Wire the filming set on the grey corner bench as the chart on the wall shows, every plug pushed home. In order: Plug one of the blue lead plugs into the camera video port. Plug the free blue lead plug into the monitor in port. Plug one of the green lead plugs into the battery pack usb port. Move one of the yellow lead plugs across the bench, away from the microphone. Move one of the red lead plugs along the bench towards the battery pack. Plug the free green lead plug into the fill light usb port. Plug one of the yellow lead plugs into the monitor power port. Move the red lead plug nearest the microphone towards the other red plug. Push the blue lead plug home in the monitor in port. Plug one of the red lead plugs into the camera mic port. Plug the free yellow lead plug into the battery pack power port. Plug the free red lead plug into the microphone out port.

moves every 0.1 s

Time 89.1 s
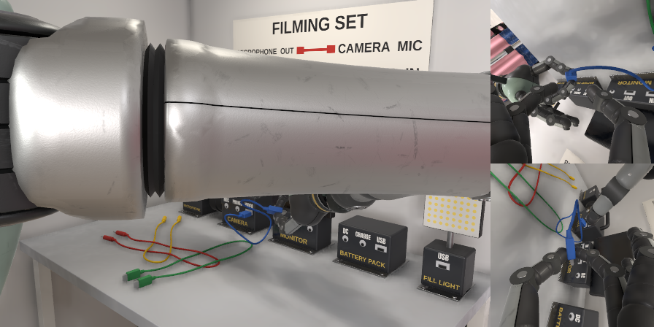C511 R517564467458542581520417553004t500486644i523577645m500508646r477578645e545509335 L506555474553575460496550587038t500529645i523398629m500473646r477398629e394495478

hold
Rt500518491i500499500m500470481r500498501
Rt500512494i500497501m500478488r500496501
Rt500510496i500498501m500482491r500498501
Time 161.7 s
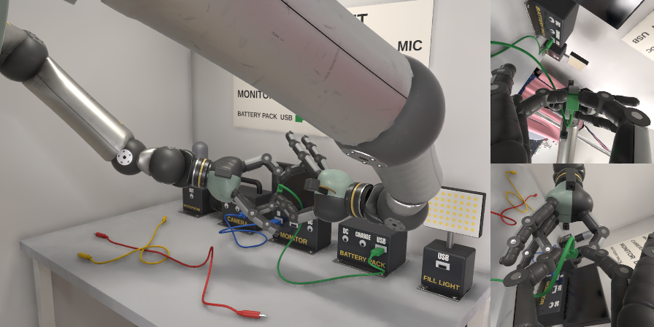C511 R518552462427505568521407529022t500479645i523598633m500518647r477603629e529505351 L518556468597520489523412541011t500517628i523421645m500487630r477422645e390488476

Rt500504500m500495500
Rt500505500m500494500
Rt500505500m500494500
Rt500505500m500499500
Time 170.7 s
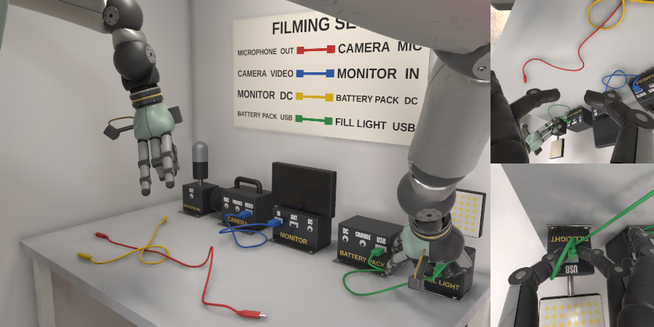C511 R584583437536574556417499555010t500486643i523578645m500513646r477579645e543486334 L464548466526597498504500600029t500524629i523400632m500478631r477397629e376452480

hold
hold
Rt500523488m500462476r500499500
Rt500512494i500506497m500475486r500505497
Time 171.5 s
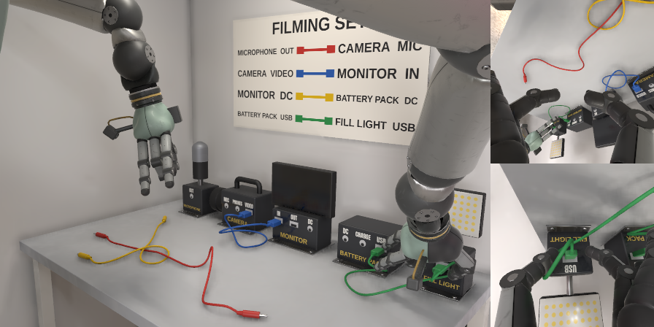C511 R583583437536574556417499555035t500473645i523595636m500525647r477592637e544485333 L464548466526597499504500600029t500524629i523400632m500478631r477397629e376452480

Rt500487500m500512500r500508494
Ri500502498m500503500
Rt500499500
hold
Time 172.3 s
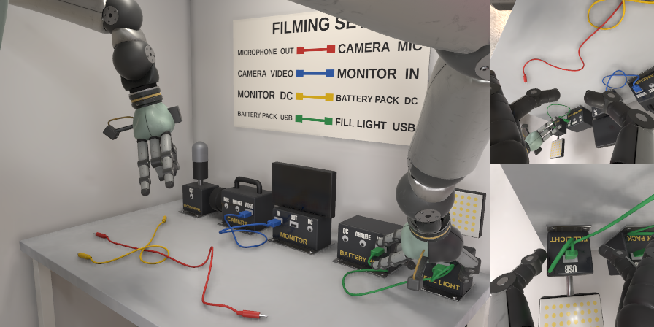C511 R583583437536574556417499555070t500456645i523600631m500543647r477603629e543486334 L464548466526597499504500600029t500524629i523400632m500478631r477397629e376452480

R500499499
Ri500504497
R500499500
Ri500502498
R499498499
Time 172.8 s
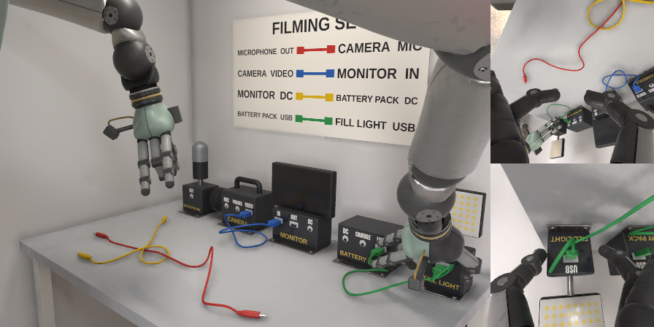C511 R584583437536574556417499555070t500456645i523603629m500543647r477603629e543486334 L464548466526597499504500600029t500524629i523400632m500478631r477397629e376452480

R499497497
R499495496
R499493494
R499492492
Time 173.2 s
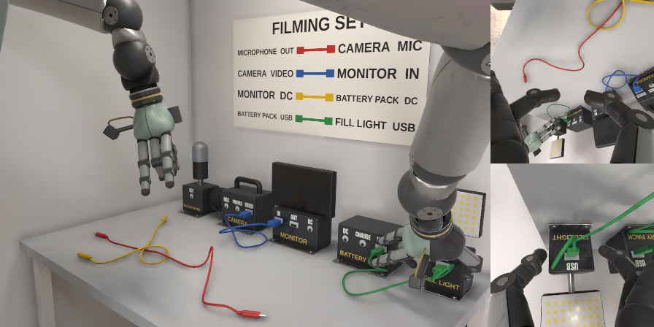C511 R583581436536574556417499555070t500456645i523603629m500543647r477603629e544485332 L464548466526597499504500600029t500524629i523400632m500478631r477397629e376452480

R498493492
R498492492
R497490491
R497487490
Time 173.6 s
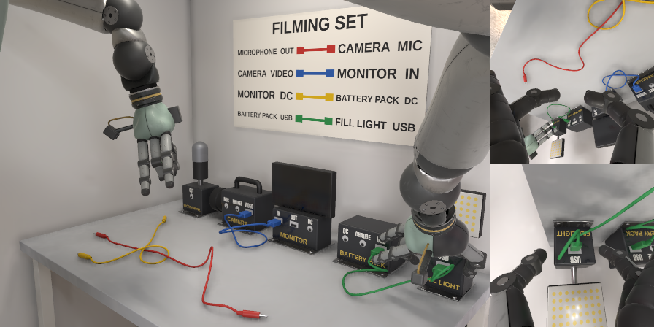C511 R583578432536574556417499555070t500456645i523603629m500543647r477603629e546482328 L464548466526597499504500600029t500524629i523400632m500478631r477397629e376452480

R494483488e504488490
R492479486
R490477486
R490477486
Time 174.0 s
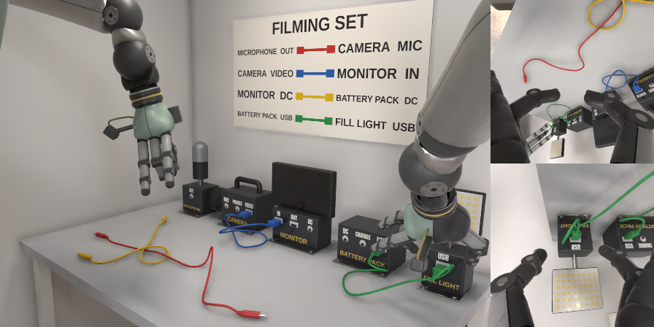C511 R580570427537574556417499555070t500456645i523603629m500543647r477603629e547477320 L464548466526597499504500600029t500524629i523400632m500478631r477397629e376452480

R491476487
R491478487
R494486492
hold
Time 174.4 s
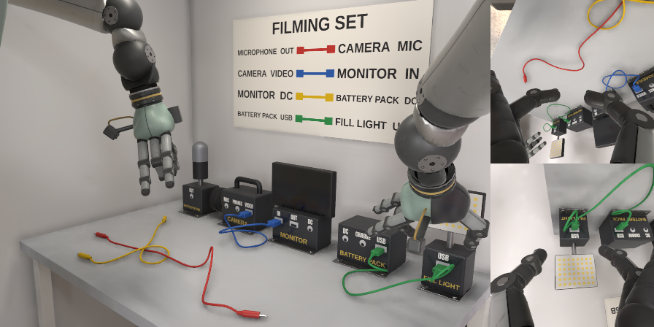C511 R577562422537574556417499555070t500456645i523603629m500543647r477603629e548472313 L464548466526597499504500600029t500524629i523400632m500478631r477397629e376452480

hold
hold
R478495512494501504500
R457491525489502508500e498489547
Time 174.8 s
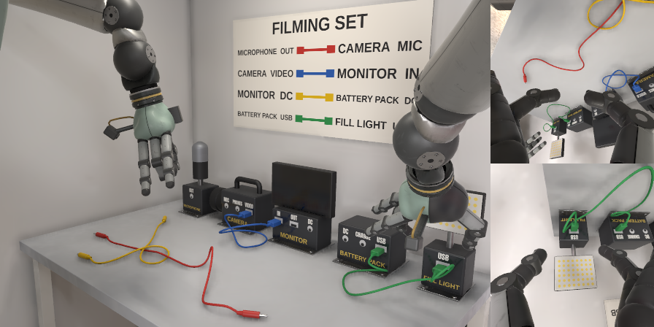C511 R574561424535577554417499556070t500456645i523603629m500543647r477603629e548472316 L464548466526597499504500600029t500524629i523401632m500478631r477397629e376452480

R449487532487502508500e494485560
R449488532486502508500e488488564
R449488531486503509500e482489566
R450489530487503509500
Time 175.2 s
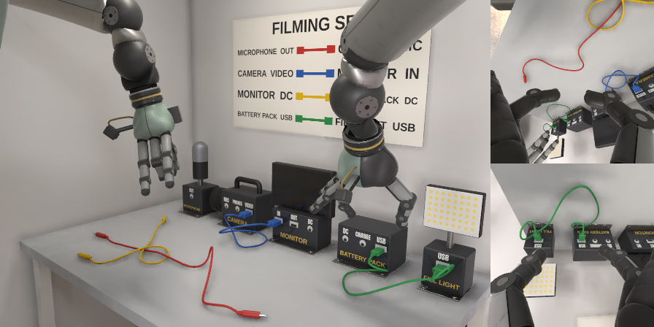C511 R552557438525590537419499558070t500456645i523603629m500543647r477603629e544466341 L464548466526597498504500600029t500524629i523401632m500478631r477397629e376452480

R450488531487502509500
R453490528487502509500
R470493517492502505500
hold
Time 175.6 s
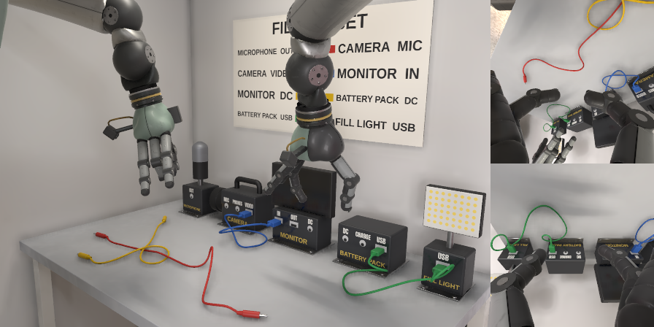C511 R533553449516597521421500561070t500456645i523603629m500543647r477603629e533464363 L464548466526597498504500600029t500524629i523401632m500478631r477397629e376452480

hold
hold
hold
R499499499
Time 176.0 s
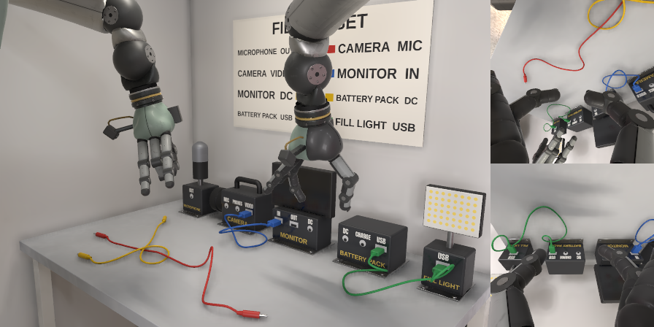C511 R534553449516597520421500561070t500456645i523603629m500543647r477603629e533464364 L464548466526597499504500600029t500524629i523401632m500478631r477397629e376452480

B500499504
B502495514
B504490527
B506484541
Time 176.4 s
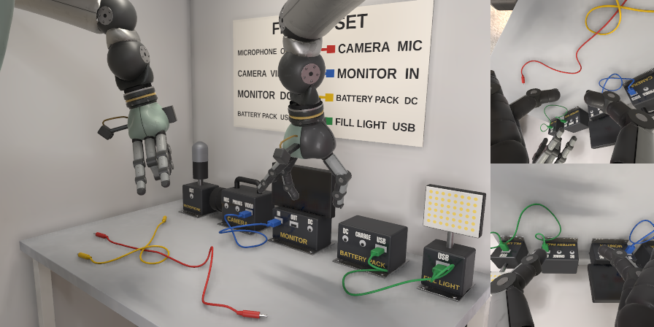C511 R530553453515597521418500558070t500456645i523603629m500543647r477603629e534464368 L460548468526597500500500600029t500524629i523401632m500478631r477397629e373452478

B508480553
R501500498 B510477562
B511474568
B512473573
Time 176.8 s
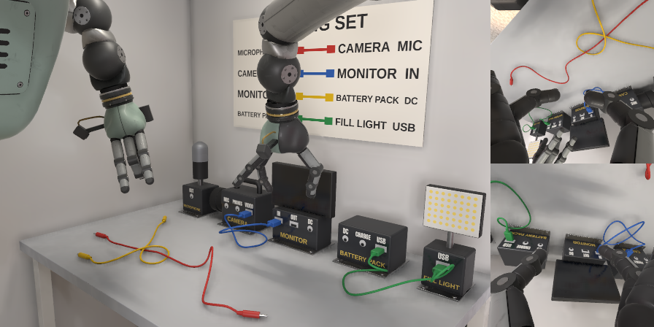C511 R519553471511597523409500542070t500456645i523603629m500543647r477603629e537464387 L447548472526597504482500598029t500524629i523401632m500478631r477397629e359452466

B512473573
B511475569
B510477562
B509480554
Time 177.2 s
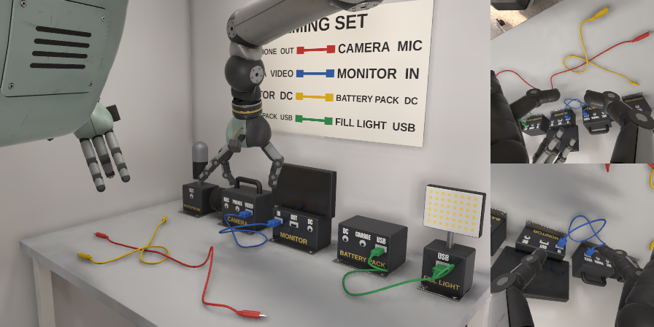C511 R503554486506597525403500525070t500456645i523603629m500543647r477603629e536464410 L432548474524597509464500593029t500524629i523401632m500478631r477397629e345452450

B507483544
B504489531
B502494516
hold
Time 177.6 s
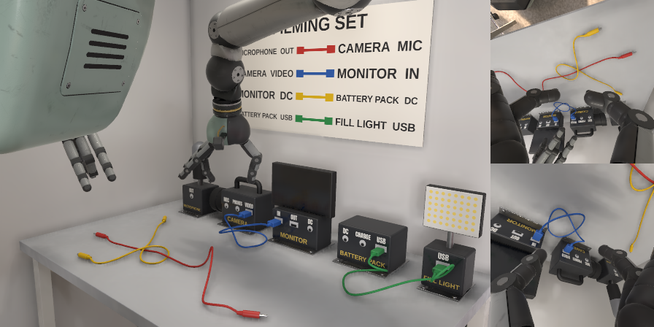C511 R492554494503597525401500513070t500456645i523603629m500543647r477603629e534464420 L423548474523597512453500588029t500524629i523401632m500478631r477397629e340452442

hold
hold
hold
hold
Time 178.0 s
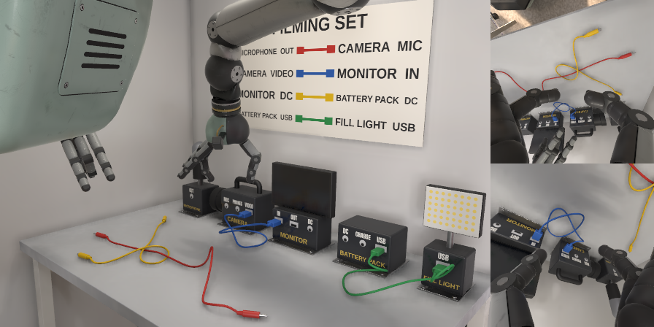C511 R491553494503597526401500513070t500456645i523603629m500543647r477603629e534464420 L423548474523597512453500588029t500524629i523401632m500478631r477397629e340452442

R497497485500489500500t500502500m500498500 L495511503500512503500t500498500i500497497m500502500
R493494470500478500500t500505500m500494500 L489523507500524507500t500498499i500498498m500504499r500501501
R492493465500474500500t500509500m500491500 L488528509500528508500t500499500i500497497m500501500r500500501
R492494466500474500500t500511500m500489500 L488527509501528508500t500498499i500497497m500504499r500501501
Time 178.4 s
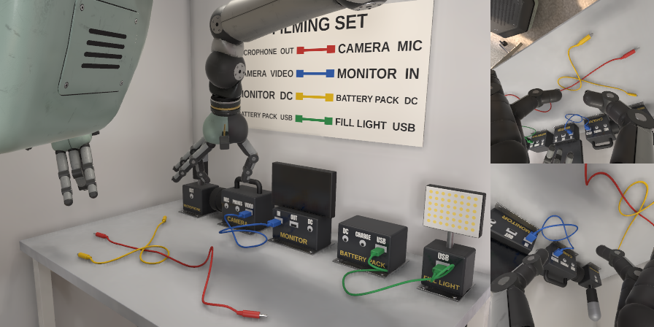C511 R489552485497597526401500487062t500459645i523603629m500539647r477603629e542462416 L419557477518598506480498598025t500523629i523401633m500480630r477397629e344454444

R491494466499474500500t500512500m500489500 L487528509501528508500t500499500i500498498m500499500r500501500e520504510
R491494466499474500500t500512500m500488500 L487528509500529508500m500499500r500500499e524504511
R491494467499475500500t500503499m500495499 L487527509501528508500r500497497e524505510
R491494468499476500500t500512497i500496503m500482495r500497503 L487528509501527508500i500495495r500498498e526509510
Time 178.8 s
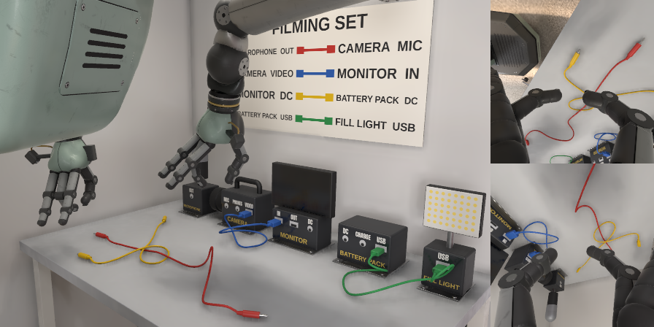C511 R485549473488597523411500455039t500470645i523603629m500527647r477603629e550460411 L414568480510600501518498598025t500522629i523403634m500480630r477401632e352456448

R494496479500485500500t500503500i500499500m500498500r500499500 L489529508501524507500e520519508
R498498492500494501500t500502500i500501500m500498500 L492531505501520506500r500497498e517523507
Rt500511497i500498502m500486496r500499501 L495535502500512503500r500497498
Rt500500501i500502499m500501501r500503497 L498534502500505501500r500496496
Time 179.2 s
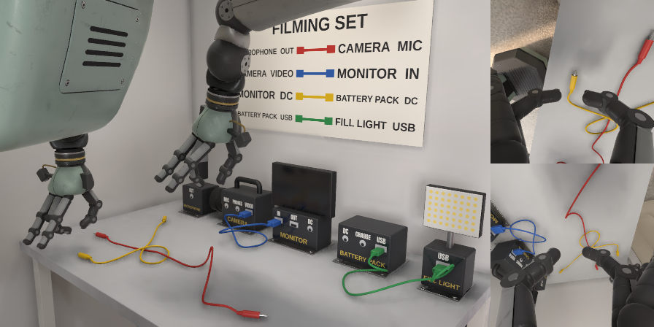C511 R483548466484597520421500438025t500476644i523601630m500519645r477599633e552459409 L409584484501600499550500586025t500522629i523402633m500479630r477399631e360464451

Rt500503500i500501500m500497500r500503497 L499521500501501501500e507518501
Rt500496502m500509503r500504496 Lr500497498e502509500
L500499498r500498498
Rr500504496 Lr500497497
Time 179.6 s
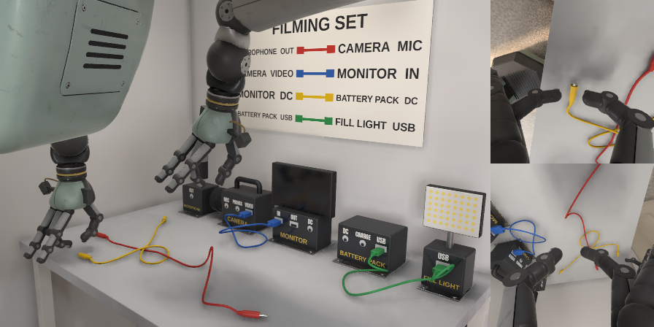C511 R483548466484597520421499439026t500477645i523602630m500520646r477599633e552460409 L409590484500600500551500586025t500522629i523402633m500479630r477399630e361469451

Rt500499500
Lr500499499
L501499499
R501500499 L501498498
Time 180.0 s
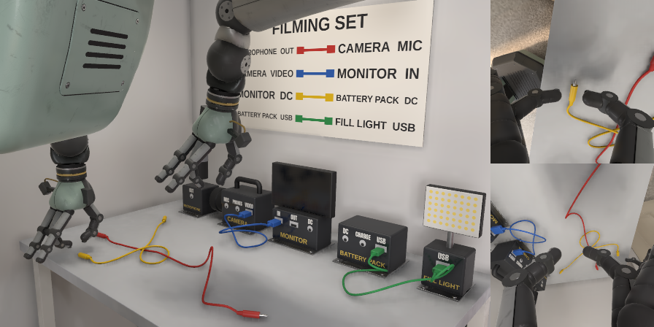C511 R483548466484597520421499439028t500476645i523602630m500522646r477598633e552460409 L409590484500600500551500586025t500522629i523402633m500479630r477398629e361469451

Rr500504496 L501498498
hold
hold
L503508499500504500500t500497500m500503500
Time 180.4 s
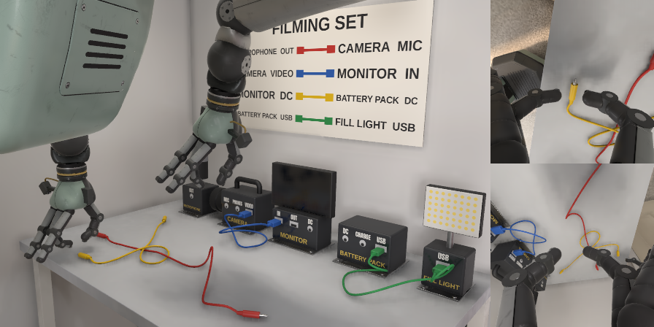C511 R483548466484597520421499439028t500476645i523602630m500522646r477598633e552460409 L410590484500600500552500586025t500522629i523402633m500479630r477398629e361468451

Rr500504496 L505516499500507500500t500498499i500496496m500504499r500501501
L504517499500506500500t500499500i500495496m500501500r500499500
L502513499t500497500m500503500
L501507499t500496501m500504501
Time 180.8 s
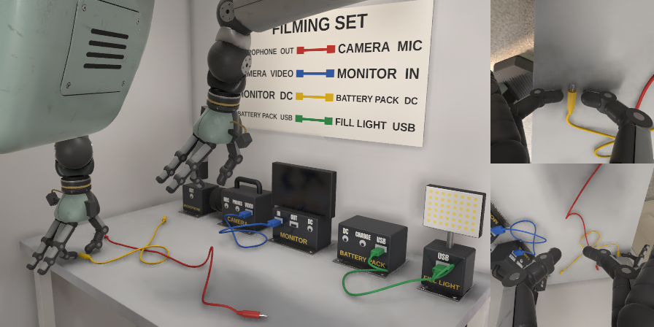C511 R483549466484597520421499439028t500476645i523602630m500522646r477598633e552460409 L411597484500600500557500582019t500519629i523400631m500482630r477397629e365473451

Rr500504496 L500503499t500496500
Lt500496500m500505500
Lt500496500m500505500r500499499
Lm500505500
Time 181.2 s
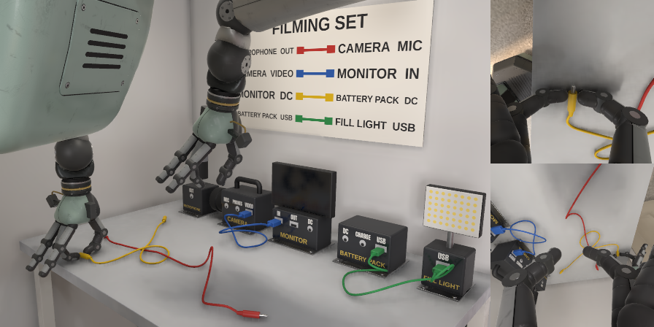C511 R483548466484597520421499439028t500476645i523602630m500522646r477598634e552460409 L411597484500600500557500582009t500515629i523398630m500488631r477398630e365473451

Rr500504496 Lt500496500m500505500
R500499499 Lt500500499m500501499
L500497498t500497497i500501500m500507496r500501500
L500487498t500494495i500504503m500512492r500504503
